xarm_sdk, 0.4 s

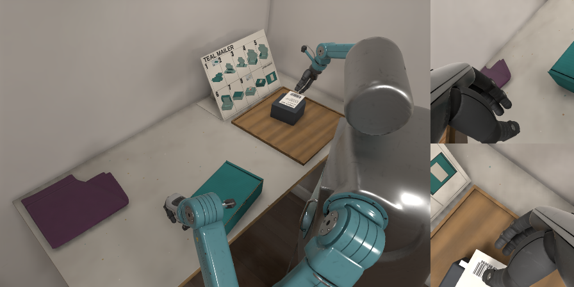R 339 -716 925, 45 50 -74, -15 -77 -62, 34, tips 15 23 124, 21 71 125, 4 71 125. L 452 209 1023, 8 -4 -100, -91 42 -9, 20, tips 15 -29 124, 21 -64 126, 4 -64 125. Base. Camera 141 678 1818, 30 -68 -67, -91 -41 0
right.set_servo_cartesian([339.3, -716.2, 924.6, -140.2, -15.7, -23.7])
right.set_gripper_position(300)
right.move_thumb(15.2, 22.5, 124.4)
right.move_index(21.2, 71.3, 125.0)
right.move_middle(3.8, 71.5, 125.0)
left.set_servo_cartesian([452.1, 209.0, 1022.9, -175.0, 0.0, -114.7])
left.set_gripper_position(180)
left.move_thumb(15.3, -29.0, 124.5)
left.move_index(21.1, -64.4, 125.6)
left.move_middle(4.4, -64.2, 125.0)
base.move(0.0, 0.0, 0.0)

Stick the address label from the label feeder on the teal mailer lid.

right.set_servo_cartesian([338.5, -709.5, 910.2, -140.2, -15.7, -23.7])
right.set_gripper_position(205)
right.move_thumb(15.2, 27.5, 124.4)
right.move_index(21.2, 67.3, 125.0)
right.move_middle(3.9, 65.4, 125.1)
left.set_servo_cartesian([452.4, 209.0, 1023.0, -175.1, 0.0, -114.7])
left.set_gripper_position(179)
left.move_thumb(15.4, -29.1, 124.5)
left.move_index(21.2, -63.7, 125.4)
left.move_middle(4.4, -64.4, 125.1)
base.move(-0.1, 0.2, 0.0)
